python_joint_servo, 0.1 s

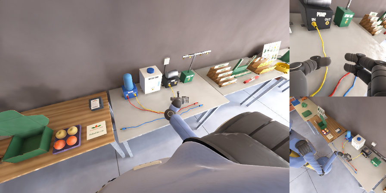R joints -13 22 -2 120 70 -61 64, 569 -615 115, 47 -65 -59, -65 -71 27, 32, tips 0 -28 158, 15 26 160, -15 27 160. Torso joints 877. Base. Head -24 49. Camera 122 -38 890, 60 -26 -76, -41 -91 0
arm.servo_j([-0.227, 0.385, -0.035, 2.087, 1.216, -1.065, 1.109])
arm.gripper.move(0.032)
arm.move_thumb(0.000, -0.028, 0.158)
arm.move_index(0.015, 0.026, 0.160)
arm.move_middle(-0.015, 0.027, 0.160)
torso.move(0.877)
base.move(0.000, 0.000, 0.000)
head.move(-0.418, 0.856)

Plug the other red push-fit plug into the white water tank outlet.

arm.servo_j([-0.181, 0.264, 0.107, 2.027, 1.249, -0.992, 1.007])
arm.gripper.move(0.033)
arm.move_thumb(0.000, -0.028, 0.159)
arm.move_index(0.015, 0.027, 0.160)
arm.move_middle(-0.015, 0.027, 0.161)
